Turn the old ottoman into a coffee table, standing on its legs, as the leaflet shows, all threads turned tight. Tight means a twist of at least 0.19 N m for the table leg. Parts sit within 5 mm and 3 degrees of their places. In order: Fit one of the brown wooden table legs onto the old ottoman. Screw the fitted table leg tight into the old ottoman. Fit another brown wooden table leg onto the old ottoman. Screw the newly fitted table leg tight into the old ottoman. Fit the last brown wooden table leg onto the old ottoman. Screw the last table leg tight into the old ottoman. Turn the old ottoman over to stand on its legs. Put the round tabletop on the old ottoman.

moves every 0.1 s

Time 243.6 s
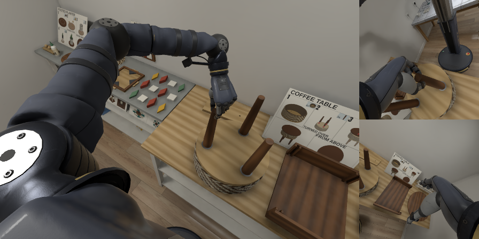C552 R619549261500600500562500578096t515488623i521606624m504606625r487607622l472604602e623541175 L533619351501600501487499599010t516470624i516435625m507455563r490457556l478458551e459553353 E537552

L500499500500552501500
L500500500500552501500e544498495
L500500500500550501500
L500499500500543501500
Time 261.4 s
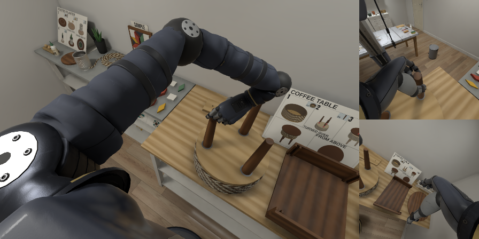C552 R619549261500600500562500578096t515488623i521606624m504606625r487607622l472604602e623541175 L533621352465581546579500561024t514480624i515425626m507456567r490458560l478459554e503548339 E537552

L500502497518502514500i500499500m499500506r500500503l500501503
L499502498514502511500m499501505e521508485
L500501500509501507500m500501503r500500502l500500502
hold
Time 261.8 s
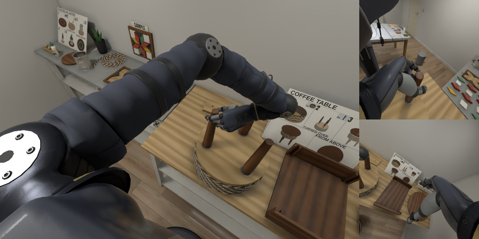C552 R619549261500600500562500578096t515488623i521606624m504606625r487607622l472604602e623541175 L533622352454562563581500559026t515482624i515424626m506457573r490458563l478460557e512553332 E537552

Lm500500501r500500502
L499500500r500501501
Lt500499500i500501500r500502502l501501501
L499500500500501500500t500495500i500506500
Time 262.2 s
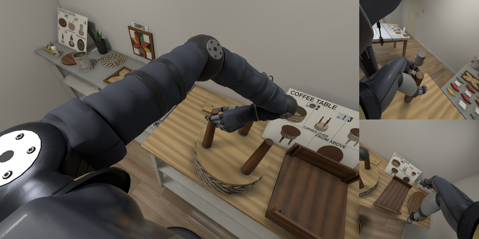C552 R619549261500600500562500578096t515488623i521606624m504606625r487607622l472604602e623541175 L533622352454562563581500559026t515482624i515424626m506457574r490459565l478460559e512553332 E537552

L499501500499501500500
L499501500499501500500t500495500i500506500
Lt500496500i500506500
L499500501500501500500t500496500i500506500
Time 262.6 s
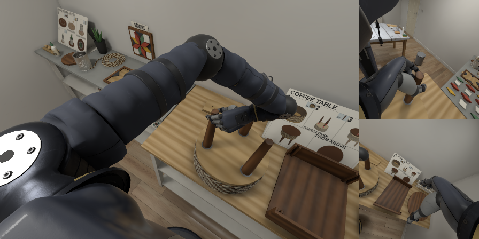C552 R619549261500600500562500578096t515488623i521606624m504606625r487607622l472604602e623541175 L533622352455562564582501558017t515476624i515431626m506457574r490460566l479461560e512553332 E537552

Lt500496500i500506500
L499500501500501500500t500496500i500506500
L499500501t500496500i501506500
L498500501500502500500t500496500i501507500
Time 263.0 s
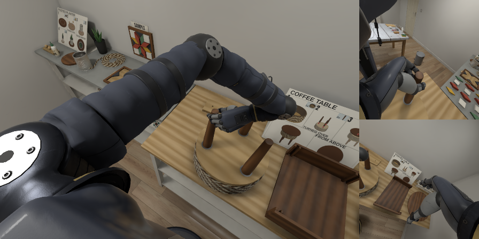C552 R619549261500600500562500578096t515488623i521606624m504606625r487607622l472604602e623541175 L532622352455562564582501557009t515472624i515438626m506457574r490460566l479461560e512552333 E537552

L498500502t500496500i500502499
L498500502500503500500t500496500
L498500502500504500500t500492498i501511497r500500499l500500499
L498500503500507499500t501480493i504524491m500500498r500500497l500500498
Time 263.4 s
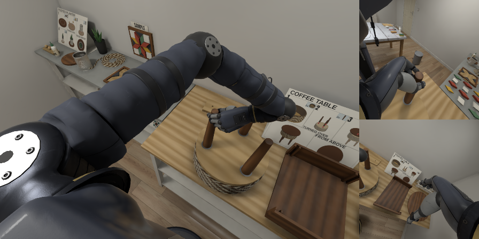C552 R619549261500600500562500578096t515488623i521606624m504606625r487607622l472604602e623541175 L532622353458562566585501553005t516469625i516440625m506457573r490460566l479461560e511552333 E537552

L498499503500511499500t503469486i507534483m500500497l501500497
L498499502500514500500t503468485i507533482m500500497r500500497e497487501
L499498502500517500500t503469485m500500497r500500497l501499497
L500498501500518500500i506529484m501500497r500500497
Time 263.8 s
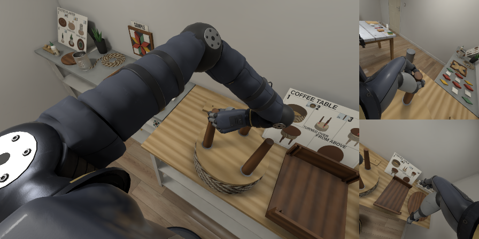C552 R619549261500600500562500578096t515488623i521606624m504606625r487607622l472604602e623541175 L532622353473562573594500535000t517465623i517447624m506456567r490460562l479461556e510547333 E537552

L500498500499519500500m501499498r500500497l500500498
L500497499499519500500t501471486i506526485m501499498r500500497l500500498
L500497499499518499500
L500497498499518499500t500472487i505525486r500499498l500499498e490491506
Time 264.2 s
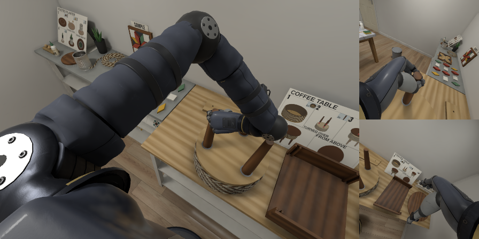C552 R619549261500600500562500578096t515488623i521606624m504606625r487607622l472604602e623541174 L533622354491562578599501511000t518463623i517449623m507454563r490460559l479461554e508542334 E537552

L500497498499519500500
L500497497499519500500e487494508
L499497497499519500500i504523488r500499499l500499499e486498509
L499497498499519500500e485497509
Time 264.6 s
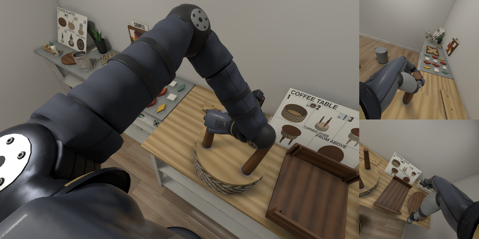C552 R619549261500600500562500578096t515488623i521606624m504606625r487607622l472604602e623541174 L534622354513562577599500483000t518462622i518450622m507454561r490459558l479460552e503541337 E537552

L499497497499519500500e484495509
L499497497499519500500t499473487i504524487m500501502r499499499l500499499e482498510
L499497497499519500500
L498497497500520500500
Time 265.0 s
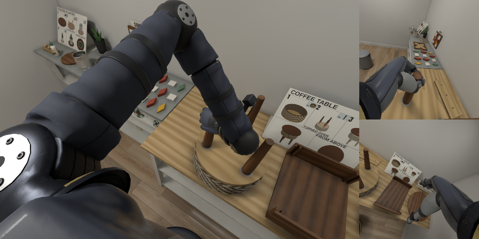C552 R619549261500600500562500578096t515488623i521606624m504606625r487607622l472604602e623541174 L535622354535562570589501454000t519463622i518450623m507454560r490458556l478458551e497540341 E537552

L498497497500520500500
L498497497499515500500
hold
hold
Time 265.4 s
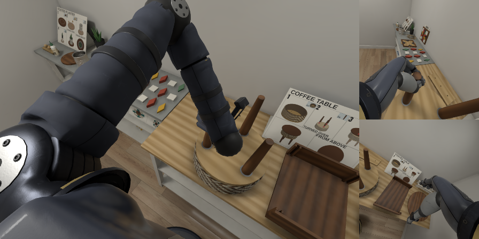C552 R619549261500600500562500578096t515488623i521606624m504606625r487607622l472604602e623541174 L535622353549562562578501438000t519462622i518450623m506455560r490458556l478458551e494537342 E537552

hold
Lt499475488i504522488m500500502r500499499
L498499498t498487495i501511495r500499500
L498500499t500501500i500501500m500500501r500501500
Lt500501500i501499500m500500501r500501500
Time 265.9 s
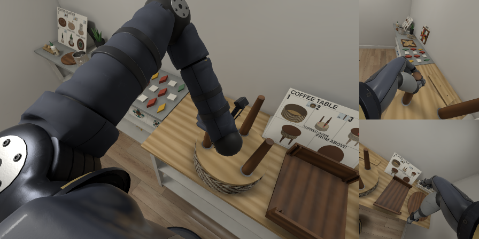C552 R619549261500600500562500578096t515488623i521606624m504606625r487607622l472604602e623541175 L535622354549562562578501437000t520465623i517449624m506454560r490458556l478458551e495537342 E537552

L497500497t500502500i501498500
L497501496t500502500i500497500
L496501496t498509501i499488501m500500502r500501502l500501502
L495501495t496521501i498476501m500502507r500501506l500501503
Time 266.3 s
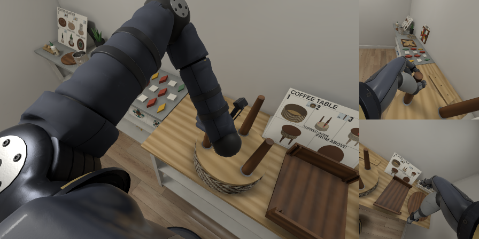C552 R619549261500600500562500578096t515488623i521606624m504606625r487607622l472604602e623541175 L535622353549562561578500437004t520468623i517443624m506454561r490459556l478458551e494537342 E537552

L495500495t495530500i498467499r500501505l501502506
Lt497518500i499479500m500502508l501501503
Lt498506500i499492500m500501507r500500502l501502503
Lt500497500i500502501m500500506r500500502l501501503
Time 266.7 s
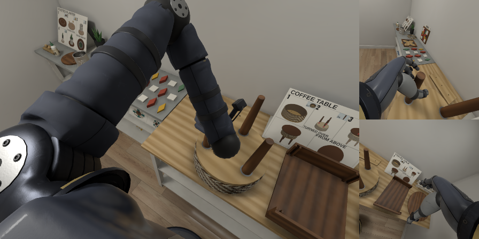C552 R619549261500600500562500578096t515488623i521606624m504606625r487607622l472604602e624541175 L534622352549562561578500437041t515492624i515414625m506457570r490460562l478460556e494537343 E537552

Lr500500502
L500500500500499500500t500495500i500505500m500499502r500500503l500500502
L500500499500495500500t500495500i500506500r500500503
L501500499500491500500r500500502l500500501
